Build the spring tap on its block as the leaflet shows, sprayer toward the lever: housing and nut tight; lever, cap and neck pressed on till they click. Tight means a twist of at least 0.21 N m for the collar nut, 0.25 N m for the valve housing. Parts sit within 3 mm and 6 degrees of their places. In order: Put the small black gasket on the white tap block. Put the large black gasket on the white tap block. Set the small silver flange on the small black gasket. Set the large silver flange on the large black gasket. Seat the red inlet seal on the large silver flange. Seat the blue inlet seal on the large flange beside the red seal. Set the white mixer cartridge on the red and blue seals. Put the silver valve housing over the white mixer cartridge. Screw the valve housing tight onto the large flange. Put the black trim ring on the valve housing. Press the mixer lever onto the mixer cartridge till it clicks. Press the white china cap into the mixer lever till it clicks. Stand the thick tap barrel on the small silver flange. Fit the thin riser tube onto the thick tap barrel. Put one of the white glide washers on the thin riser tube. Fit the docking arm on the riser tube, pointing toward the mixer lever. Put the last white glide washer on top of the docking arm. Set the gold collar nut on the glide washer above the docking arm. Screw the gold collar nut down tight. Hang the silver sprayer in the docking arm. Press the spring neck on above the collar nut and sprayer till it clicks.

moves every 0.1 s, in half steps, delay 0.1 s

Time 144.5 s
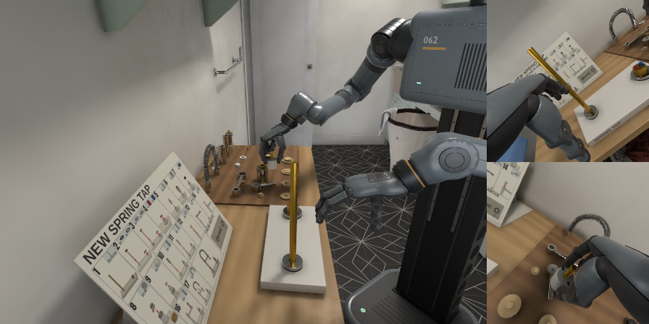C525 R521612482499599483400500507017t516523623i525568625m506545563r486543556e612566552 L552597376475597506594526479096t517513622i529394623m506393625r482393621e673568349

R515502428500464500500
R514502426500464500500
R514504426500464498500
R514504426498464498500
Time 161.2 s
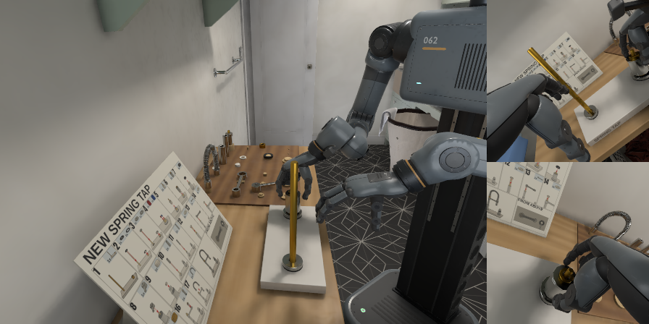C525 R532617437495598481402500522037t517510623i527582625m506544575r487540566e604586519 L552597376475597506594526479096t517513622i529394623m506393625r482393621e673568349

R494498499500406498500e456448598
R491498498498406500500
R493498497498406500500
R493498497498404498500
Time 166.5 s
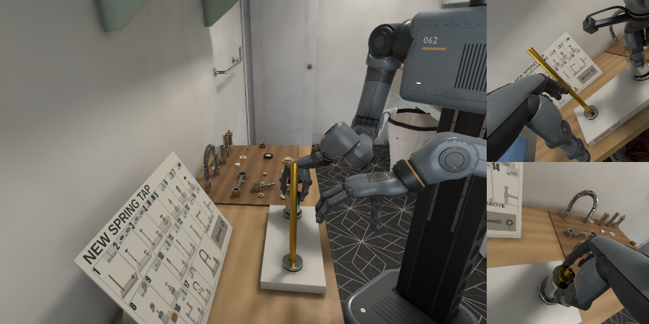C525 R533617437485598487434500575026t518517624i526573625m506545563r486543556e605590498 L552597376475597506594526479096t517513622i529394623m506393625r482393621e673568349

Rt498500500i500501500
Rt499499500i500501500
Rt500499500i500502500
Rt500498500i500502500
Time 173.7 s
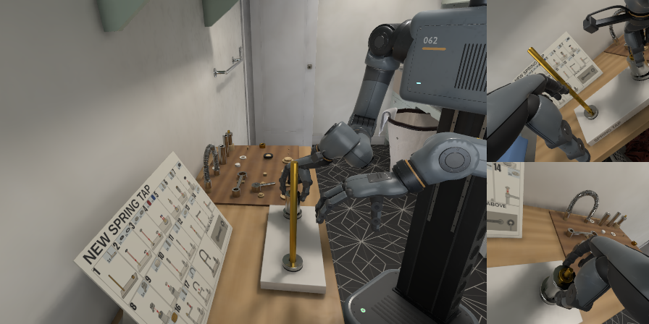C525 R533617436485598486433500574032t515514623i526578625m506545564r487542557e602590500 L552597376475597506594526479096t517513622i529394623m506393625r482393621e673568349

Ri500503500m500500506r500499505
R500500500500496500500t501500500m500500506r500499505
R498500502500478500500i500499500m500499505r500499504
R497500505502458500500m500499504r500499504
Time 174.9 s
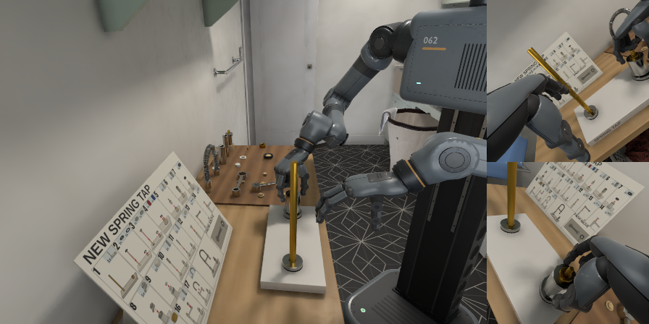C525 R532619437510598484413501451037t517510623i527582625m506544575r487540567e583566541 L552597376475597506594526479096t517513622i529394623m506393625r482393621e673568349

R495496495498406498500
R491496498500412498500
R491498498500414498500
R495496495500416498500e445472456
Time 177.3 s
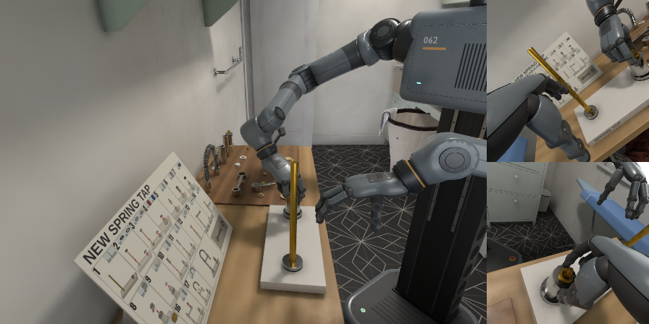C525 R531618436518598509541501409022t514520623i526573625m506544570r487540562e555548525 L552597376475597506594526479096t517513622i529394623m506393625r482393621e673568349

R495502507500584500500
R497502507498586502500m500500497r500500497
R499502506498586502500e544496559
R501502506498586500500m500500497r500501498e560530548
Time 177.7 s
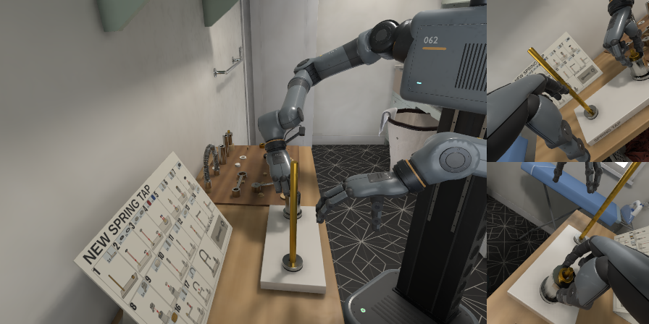C525 R531618437519598497477501403022t515520623i526573625m506544566r487540559e563546540 L552597376475597506594526479096t517513622i529394623m506393625r482393621e673568349

R503502506498584500500
R503502504498584500500e584584512
R505502503498586502500t508530491m500501498r500501499
R505502505500588502500
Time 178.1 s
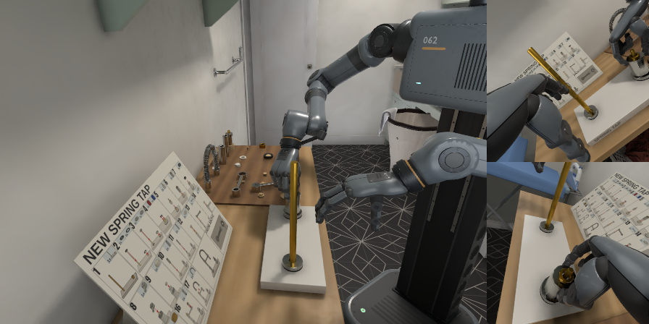C525 R531618437513598485423501436022t514520623i526573625m506544564r487541557e581562543 L552597376475597506594526479096t517513622i529394623m506393625r482393621e673568349

R505502503500590502500
R505502503500590502500e569582436
R506502501500588500500
R506502501500588500500
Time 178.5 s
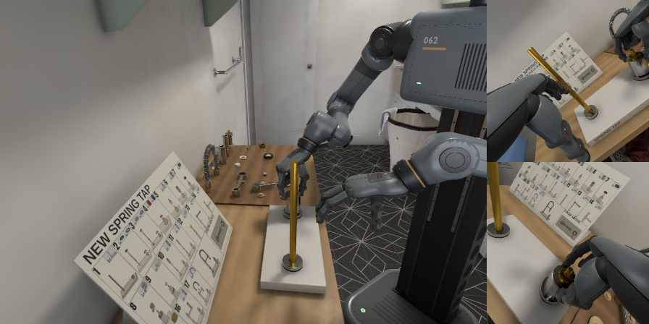C525 R532618437501598479400500498023t515520623i526573625m506545563r487542557e596580530 L552597376475597506594526479096t517513622i529394623m506393625r482393621e673568349

R506502499502590502500e530548401
R506502497502590502500
R506502497502580500500
R504502497502564500500
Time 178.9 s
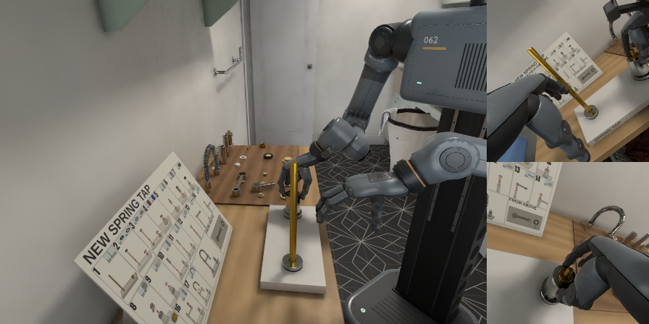C525 R533618437488598483419500559023t515520623i526573625m506545563r487542557e602588508 L552597376475597506594526479096t517513622i529394623m506393625r482393621e673568349

R502502498502544500500
R502502500502520500500
hold
hold
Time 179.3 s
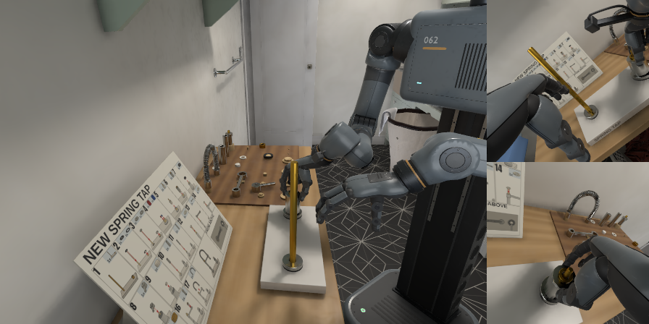C525 R533617436485598486432500574023t515520623i526573625m506545563r487542557e603589501 L552597376475597506594526479096t517513622i529394623m506393625r482393621e673568349

Rt505519496i498481495
Rt501503500i500497500
Rt500499500i500501500
Rt500499500i500501500
R500502500t500499500i500502500
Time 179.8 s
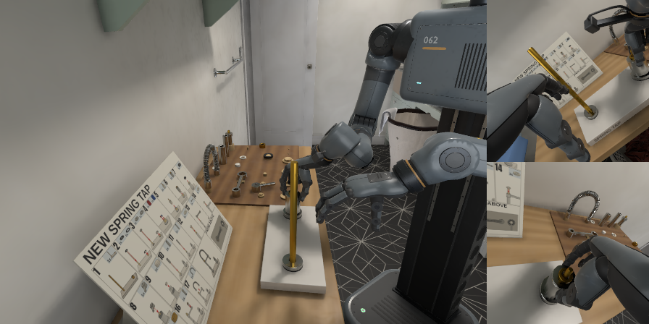C525 R533617436485598486432500574026t515518623i526575625m506545563r487542557e603589501 L552597376475597506594526479096t517513622i529394623m506393625r482393621e673568349

Rt500498500i500502500
Rt501492500i501507500m500499503r500499503
Rt502490500i501508500m500500506r500499505
Rt501494500i500505500m500500506r500498506
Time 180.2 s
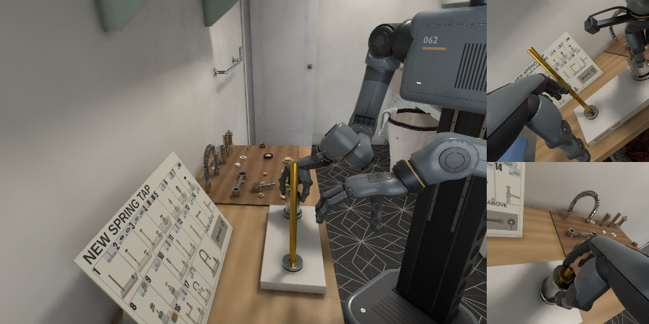C525 R533618437485598487432500574035t516511624i527581625m506544566r487541559e603589501 L552597376475597506594526479096t517513622i529394623m506393625r482393621e673568349

Rm500500506r500499506
R500498500500494500500t500501500m500500506r500500505e492498512
R498498500500474500500
R496500503500448500500m500500503r500500502
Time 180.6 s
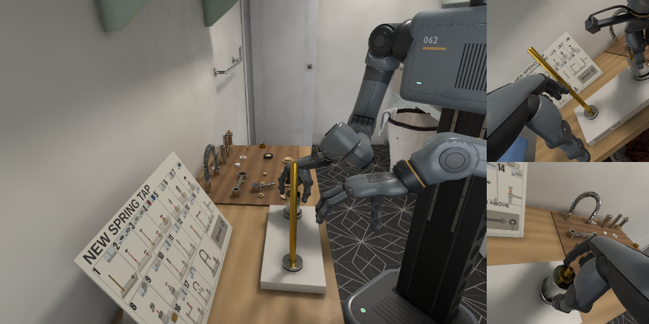C525 R533618436486598486426499567038t516510623i527583625m506544573r487540566e602589504 L552597375475597506594526479096t517513622i529394623m506393625r482393621e673568349

R495500505500424500500m500500502
R493500505500408500500e477464612
R493500503500402498500e465450615
R494498501500402498500e458438602
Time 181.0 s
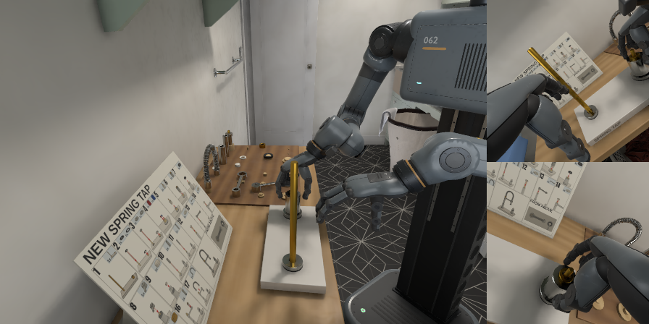C525 R532618437498598481400500509037t517510623i527583625m506544575r487540567e597582526 L552597376475597506594526479096t517513622i529394623m506393625r482393621e673568349

R493496497498400500500
R493498495498400500500
R495498495498400498500
R495498495500402498500
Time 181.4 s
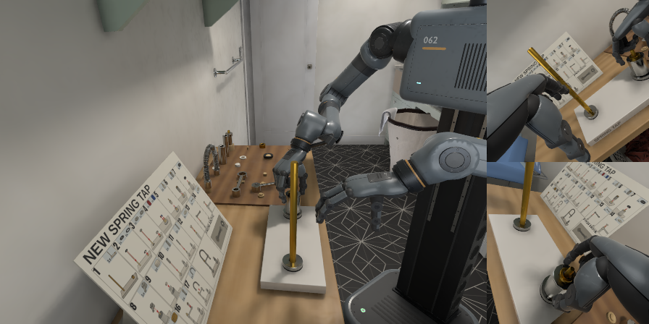C525 R532619437512598485422501438037t517510623i527583625m506544575r487540567e582564542 L552597376475597506594526479096t517513622i529394623m506393625r482393621e673568349

R493498495500408498500
R491496496500414498500
R493496495500416498500
R495496495500414498500
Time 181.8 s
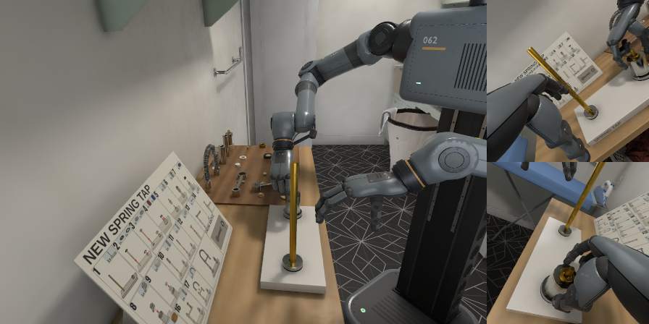C525 R531619437519598497478502402037t517510623i527583625m506544575r487540567e563545539 L552597376475597505594526479096t517513622i529394623m506393625r482393621e673568349

R499494494498410498500
R502494491498406498500
R504496491500416498500
R502498491502436498500i500499500
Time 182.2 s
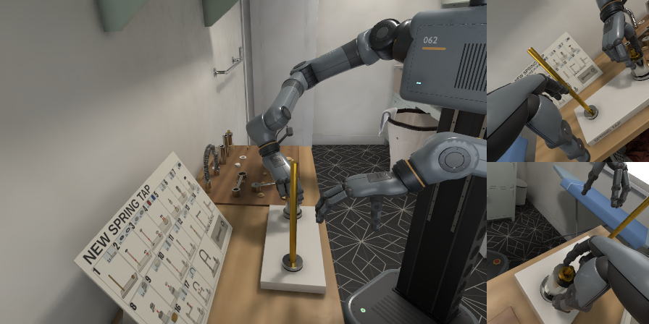C525 R531619436517598509543501410037t517510623i527583625m506544575r487540567e554547525 L552597376475597505594526479096t517513622i529394623m506393625r482393621e673568349

R503498495502462498500t500504500i499495500
hold
R500498500500498500500t500504500i499495500
Rt500503500i499495500
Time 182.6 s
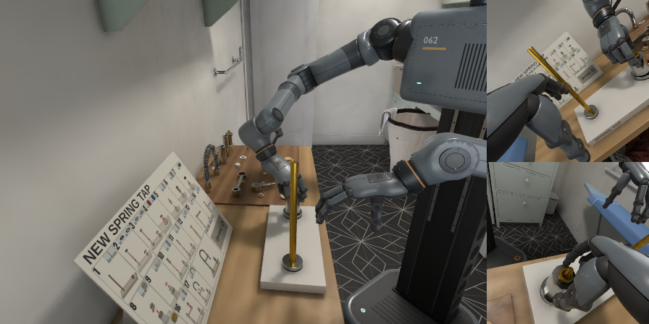C525 R531618436516598512558501418032t517513623i526578625m506544575r487540567e552548520 L552597376475597506594526479096t517513622i529394623m506393625r482393621e673568349

R500500500t500503500i499495500
Rt500503500i500499500
Rt500504500
Rt500504500
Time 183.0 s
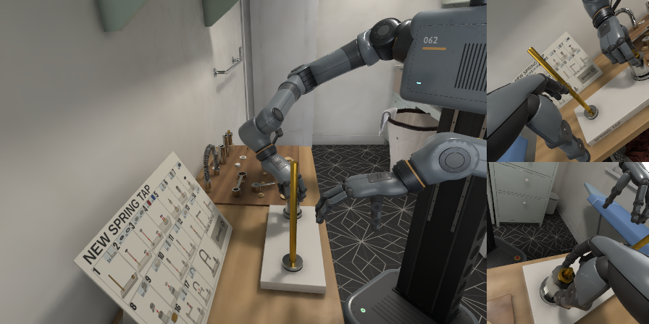C525 R531618435516598512558501418028t517516624i526576625m506544575r487540567e552548520 L552597376475597506594526479096t517513622i529394623m506393625r482393621e673568349

Rt500504500
Rt500507499i499491498m500500499
Rt501518497i498479495m500500497r500500497
Rt503528492i498469490
R500500500500512500500t503529492i497469490m500500497r500500497
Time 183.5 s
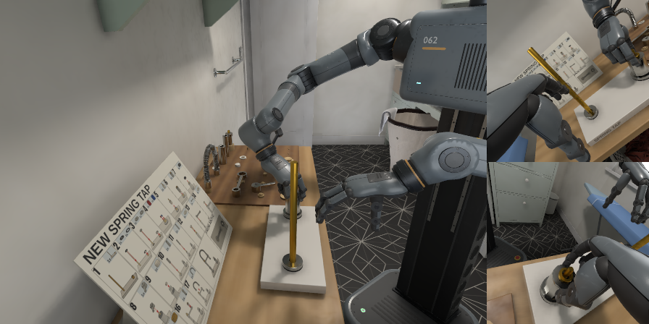C525 R531618436516598512558501418024t516519623i526574625m506544573r487540565e552548520 L552597376475597506594526479096t517513622i529394623m506393625r482393621e673568349

R498500502500532500500t504531491i497469489m500500497r500500497
R497500505498554500500m500500497r500500497
R495500505498574500500t506530491m500500497
R495500507500584502500t507530491m500500497r500500497
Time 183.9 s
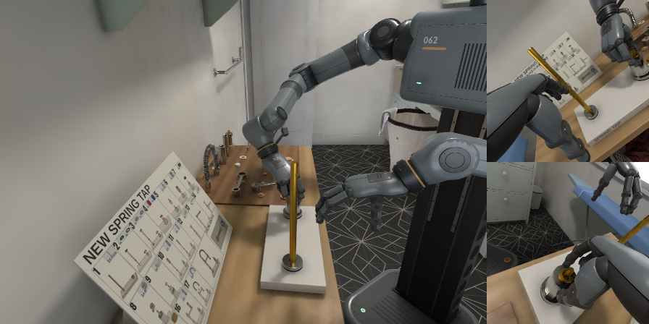C525 R531618436519598507530501405023t514520623i526573625m506544570r487540561e557547530 L552597376475597506594526479096t517513622i529394623m506393625r482393621e673568349

R497502507500588502500
R499502506498586500500m500500497r500501497e551512555
R501502506498584500500e568546544
R503502506498584500500
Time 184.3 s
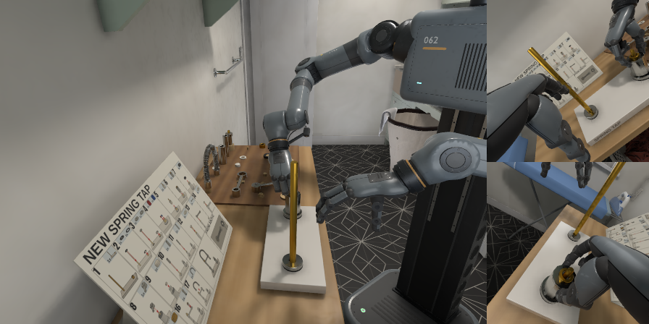C525 R531619437519598494465501406023t515520623i526573625m506544566r487541558e568549542 L552597376475597506594526479096t517513622i529394623m506393625r482393621e673568349

R503502506498586500500m500501498r500501499
R505502503498588502500
R505500503500590502500
R505500503500590502500
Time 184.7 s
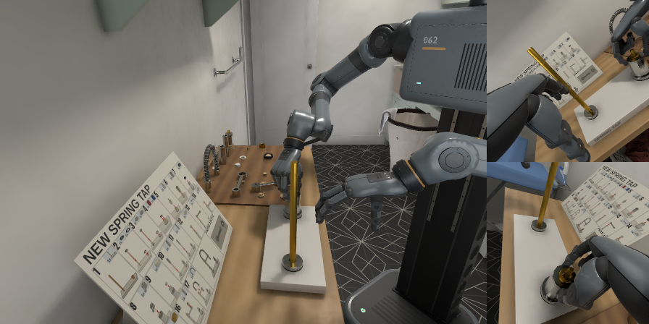C525 R532618437511598483415501447023t514520623i526573625m506545564r487542557e586568540 L552597376475597506594526479096t517513622i529394623m506393625r482393621e673568349

R505502503500588502500
R507502503500588502500
R506502501502588500500e538558409
R506500499502588500500
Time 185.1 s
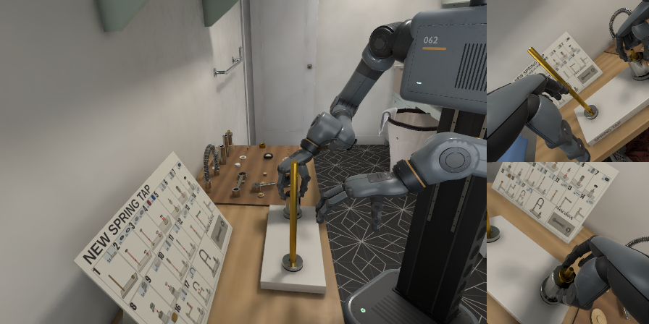C525 R532618437498598479401500511023t515520623i526573625m506545564r487542557e598584523 L552597376475597506594526479096t517513622i529394623m506393625r482393621e673568349

R506500499502588502500
R506500499502576502500
R504500497500558500500t507531491m500500499r500501499e505510430
R504500499500536500500
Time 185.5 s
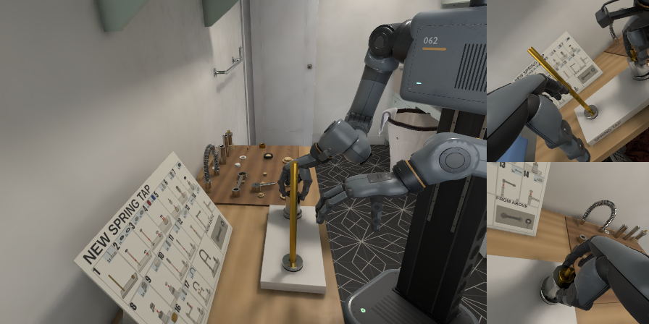C525 R533618436487598485425500566023t515520623i526573625m506545564r487542557e602589503 L552597375475597506594526479096t517513622i529394623m506393625r482393621e673568349

hold
hold
hold
Rt506530492i497471490
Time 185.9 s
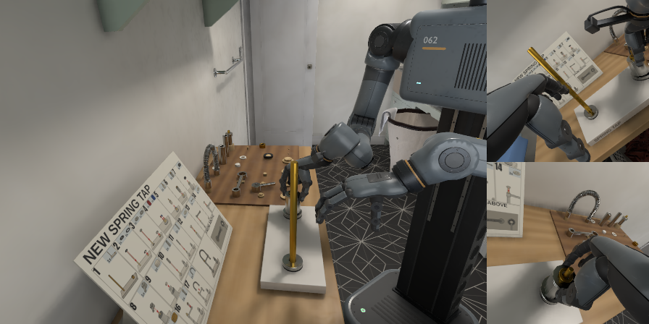C525 R533618436485598486432500573024t516519623i526573625m506545563r486543556e602589501 L552597376475597506594526479096t517513622i529394623m506393625r482393621e673568349

Rt503515498i499485497
Rt500499500i500500501
Ri500501500
Rt500499500i500501500
Rt500499499i500501499
Rt500497500i500502500
Rt501491500i501509500m500499505r500498504
R500500500500502500500t501492500m500500506r500497506
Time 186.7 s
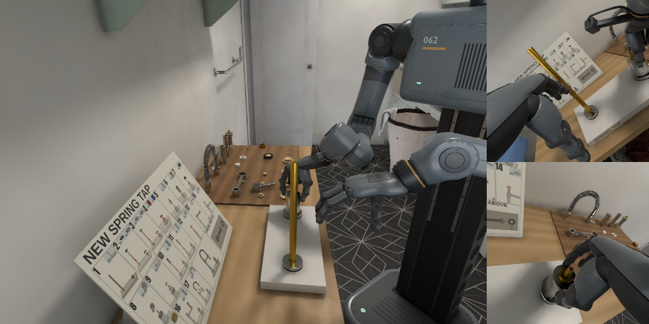C525 R533618437485598487432500573029t516516623i526577625m506545563r486543556e602589501 L552597376475597506594526479096t517513622i529394623m506393625r482393621e673568349

Rt501495500i501505500m500500506r500498508
R500500500500500500500t500499500i500499500m500500506
R498500500500486500500t500501500i500498500m500500505r500500504
R498500502500466500500m500499505r500500503
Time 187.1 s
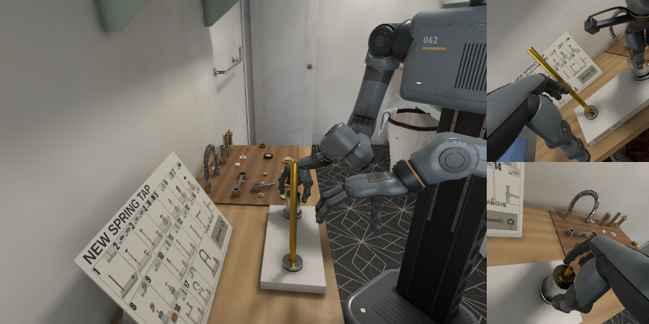C525 R533618436485598486431500573038t517509623i527583625m506544571r487540564e602589503 L552597376475597506594526479096t517513622i529394623m506393625r482393621e673568349

R496500503500442500500
R493500503500418500500e481474601
R493498503500406500500e471460616
R494498503500402500500e466446610
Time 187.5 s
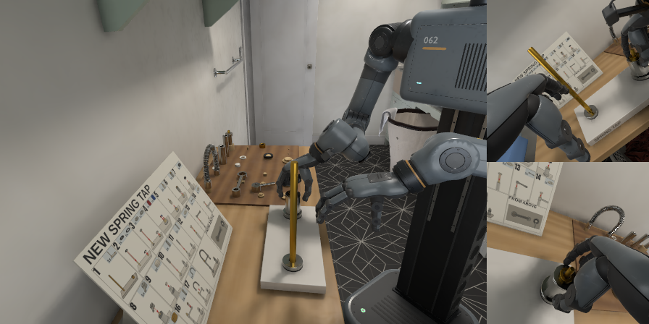C525 R533618437494598482405500531037t517510623i527582625m506544575r487540567e598584522 L552597376475597506594526479096t517513622i529394623m506393625r482393621e673568349

R494498499500400498500
R493498497498400498500
R493498497498402498500e424408572
R493496495498402498500
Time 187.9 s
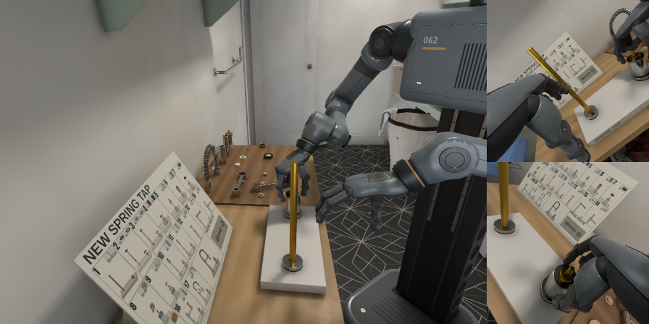C525 R532619437509598483410501457037t517510623i527582625m506544575r487540567e585567541 L552597376475597506594526479096t517513622i529394623m506393625r482393621e673568349

R493496493498406498500
R493496495498412500500
R493498497500416500500e418420477
R493496497500416498500
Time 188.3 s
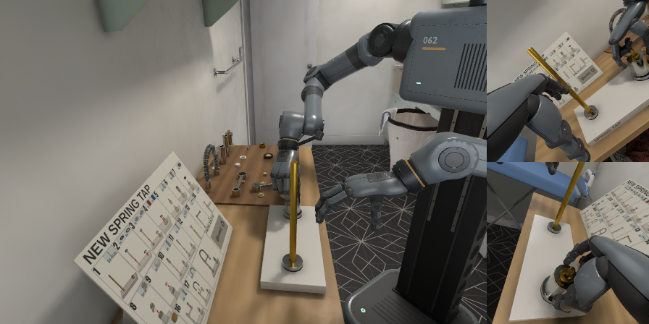C525 R531619437517598493459501409037t517510623i527582625m506544575r487540567e566547541 L552597376475597505594526479096t517513622i529394623m506393625r482393621e673568349

R495496495500414498500
R498496492500408498500
R502494489500406498500
R504494489500422498500
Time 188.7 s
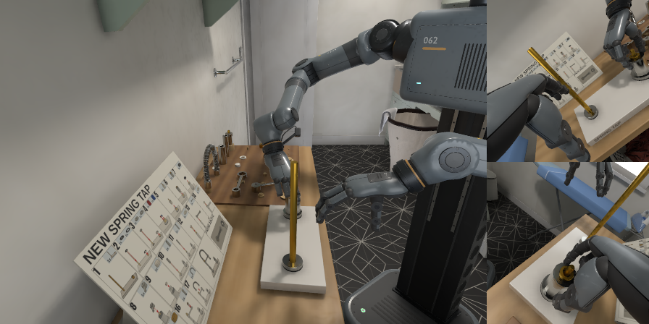C525 R531619437518598506525501403037t517510623i527582625m506544575r487540567e555547528 L552597376475597505594526479096t517513622i529394623m506393625r482393621e673568349

R503498493502444498500t500502500i500497500
R502498498502468498500t500504500i499495500
hold
Rt500504500i499495500
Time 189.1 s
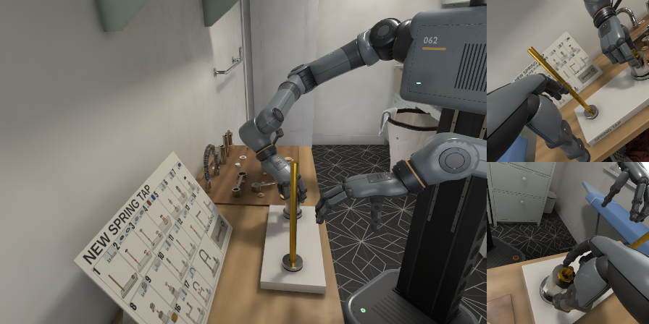C525 R531619436517598512557500418033t517512623i526579625m506544575r487540567e552548520 L552597375475597506594526479096t517513622i529394623m506393625r482393621e673568349

Rt500504500i499495500
Ri500499500
Rt500504501
R500500500t500504500
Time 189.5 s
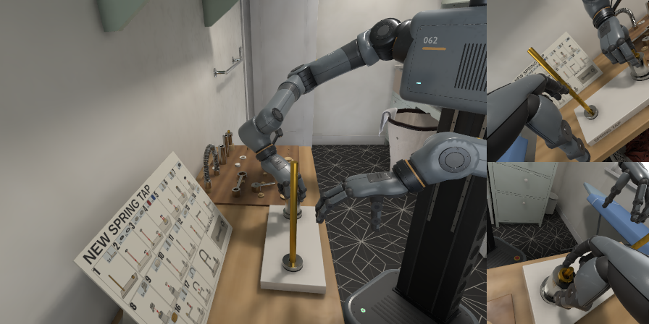C525 R531618436517598512557501418028t517516623i526576625m506544575r487540567e552548520 L552597376475597506594526479096t517513622i529394623m506393625r482393621e673568349

Ri499494499
Rt501515497i499482496m500500498r500500498
Rt502526494i498471492m500500497r500500497
Rt503529492i498469490
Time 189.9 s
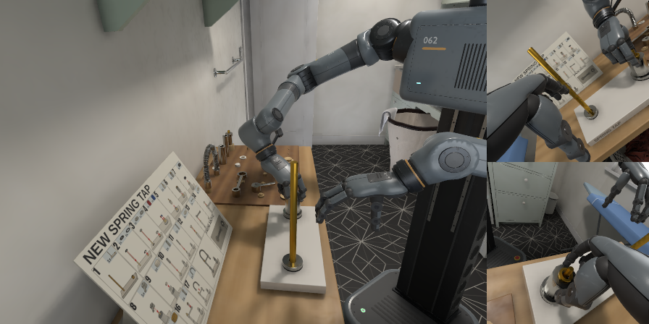C525 R531619436517598512557501418025t517519623i526575625m506544574r487540566e552548520 L552597376475597506594526479096t517513622i529394623m506393625r482393621e673568349

R500500500500502500500t503531491i497468489m500500497r500500497
R498500502498518500500t505531491m500500497r500500497
R496500503498538500500m500500497
R496500503500560500500m500500497r500500497
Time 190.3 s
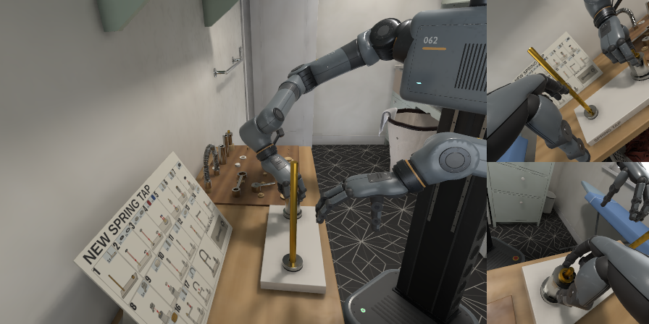C525 R531619436518598510549500413023t514520623i526574625m506544570r487540562e554548524 L552597376475597506594526479096t517513622i529394623m506393625r482393621e673568349

R495500505500578502500
R495502507500586502500t507530491m500500497r500500497
R497502507498586500500
R497502507498584500500t507530491m500500497r500501498
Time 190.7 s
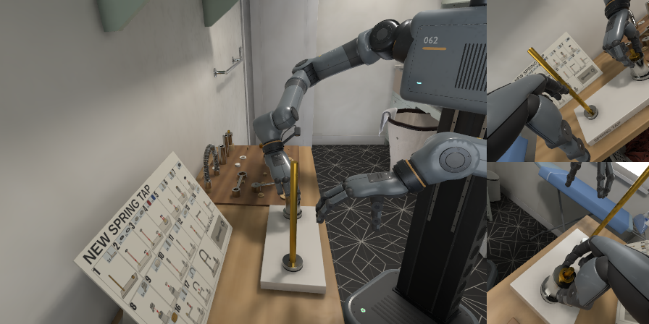C525 R531619437520598500491502400023t514520623i526574625m506544567r487540559e561544538 L552597376475597506594526479096t517513622i529394623m506393625r482393621e673568349

R501502506498580500500e556536538
R503502504498580500500
R503502504498584500500m500501498r500501499
R503502506498588502500
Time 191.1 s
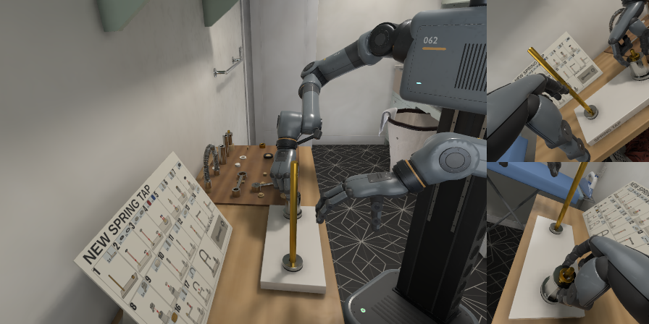C525 R531619437516598488435501424023t514520623i526573625m506544565r487541558e576556544 L552597376475597506594526479096t517513622i529394623m506393625r482393621e673568349

R503500506500590502500
R505500503500588502500
R505502503500588502500t508530491r500501499e558578432
R505502503500588500500
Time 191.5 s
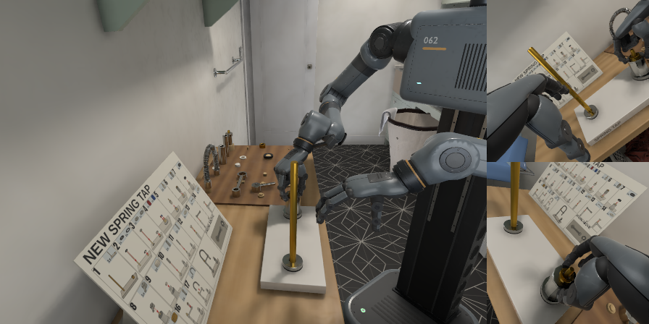C525 R532618437504598480402500481023t514520623i526573625m506545563r487542557e592576534 L552597375475597506594526479096t517513622i529394623m506393625r482393621e673568349

R506502501502588500500
R506500499502588500500e525550399
R506500497502586500500
R506500497502572500500
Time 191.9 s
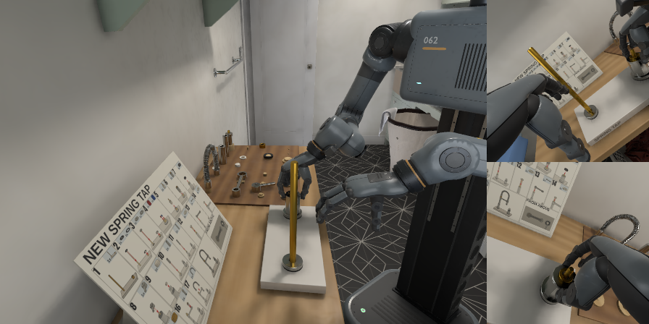C525 R533618437491598482411500546024t515519623i526573625m506545563r486543556e599587512 L552597376475597506594526479096t517513622i529394623m506393625r482393621e673568349

R504500497502552502500
R504500499500530500500
R502500500500510500500
hold
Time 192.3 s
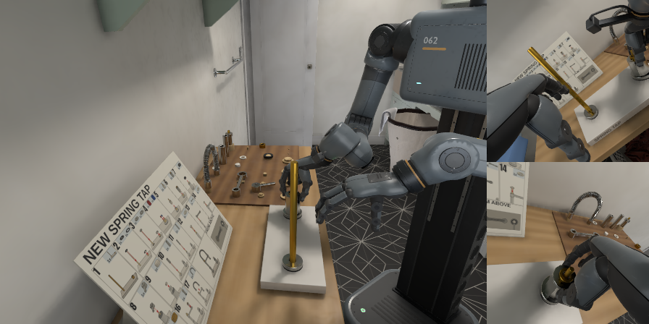C525 R533618436485598486432500573024t515519623i526573625m506545563r486543556e600589503 L552597376475597506594526479096t517513622i529394623m506393625r482393621e673568349

hold
Rt507527493i498473491
Rt503511498i499488498
Rt500499500i500501500
Rt500499500
Rt500498500i500501500
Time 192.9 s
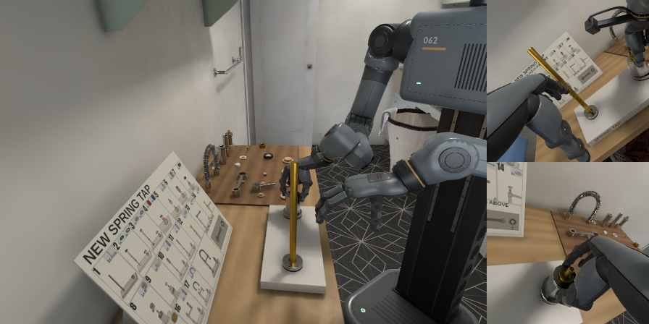C525 R533618436485598486431500573026t515518623i526575625m506545563r486543556e600589503 L552597376475597506594526479096t517513622i529394623m506393625r482393621e673568349

Rt500498500i500501500
Rt500496500i500504500m500500501r500500501
Rt501492500i501509500m500499505r500499505
Rt502494500i501507500m500498507
Ri500503500m500499508r500499505
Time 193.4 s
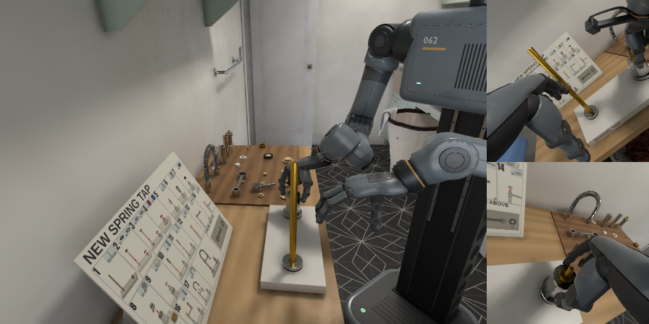C525 R533618436485598486431500573037t516511623i527583625m506544567r487542560e600589503 L552597376475597506594526479096t517513622i529394623m506393625r482393621e673568349

Rt501500500i500499500m500500506r500499505
R498500502500484500500m500501505r500499505
R498500502500462500500r500499504e489490551
R497500505500438500500
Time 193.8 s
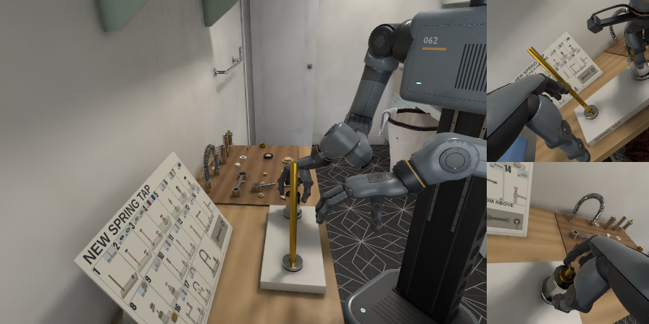C525 R533618436487598485422499562037t517510623i527582625m506544574r487541565e599588508 L552597375475597506594526479096t517513622i529394623m506393625r482393621e673568349

R493500505500416500500
R493500503500404500500r500500501e471452614
R494498501500402500500e460438608
R494498499500402498500
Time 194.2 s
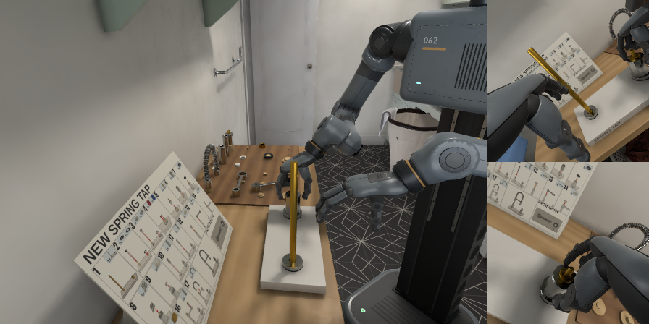C525 R532619437500598481400499499036t517511623i527582625m506544575r487541567e593578531 L552597376475597506594526479096t517513622i529394623m506393625r482393621e673568349

R494498499500402498500e442414578
R493498497498402498500
R493498495498402498500
R493498495498410498500
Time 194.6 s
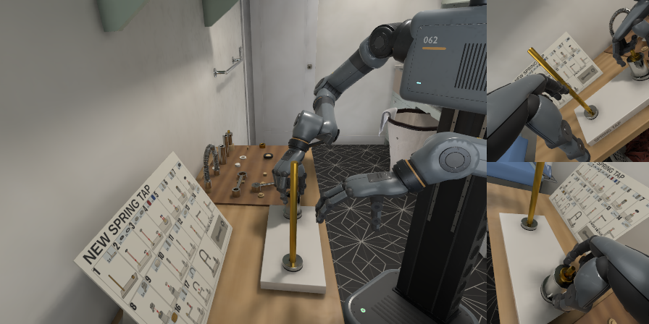C525 R532619437514598487428501431036t517511623i527582625m506544575r487541567e577558543 L552597376475597506594526479096t517513622i529394623m506393625r482393621e673568349

R493496495500418498500
R493496497500422500500
R493496497500422500500
R495498495500420498500
